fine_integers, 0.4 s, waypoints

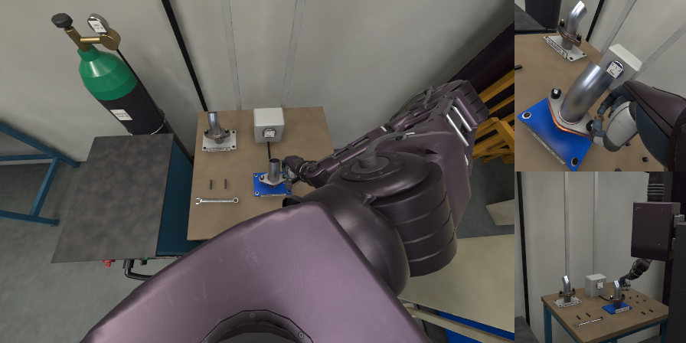R 280 -265 104, 6 18 -98, 95 -31 0, 4, tips 14 26 91, 16 48 92, 5 37 56, -8 35 51, -18 34 45. Base. Head -32 66. Camera 100 -35 735, 35 -21 -91, -53 -85 0
28009,-26469,10374,-24472,-17675,-2401,377,1387,2629,9076,1559,4810,9215,532,3722,5639,-798,3458,5069,-1765,3364,4548,0,0,0,-5600,11506

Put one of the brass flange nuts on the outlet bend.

27969,-26627,9785,-24419,-17796,-2286,22,1403,2924,8976,1550,4481,9053,531,3726,5597,-808,3458,5088,-1736,3366,4545,2,0,-1,-5581,11498
